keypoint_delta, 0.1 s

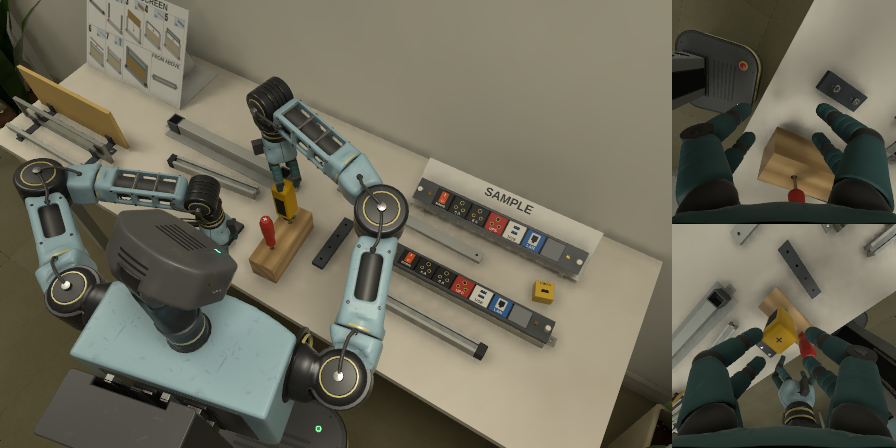R -143 913 723, 0 100 -1, 31 -1 -95, 43, tips 18 -29 131, 19 30 131, -19 30 131, -19 -30 131. L -305 1092 637, 0 100 0, 3 0 100, 66, tips 19 41 131, 19 -41 131, -19 -41 131, -19 41 131. Base. Camera 1902, -3 84 54, 100 3 0

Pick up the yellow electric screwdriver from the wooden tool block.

R489513505503499497496500505t500500500i500500500m500500500r500500500 L500500500500500496501500505i500500500m500500500 B500500500
